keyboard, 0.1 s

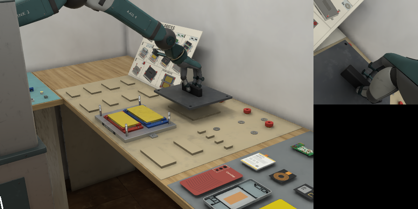R 116 475 1383, 4 100 -2, 85 -2 53, 12, tips 15 34 124, 24 61 125, 6 61 125. Base. Camera 568, -1 36 93, 100 3 0

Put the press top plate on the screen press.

> a14 r2 s7 x12
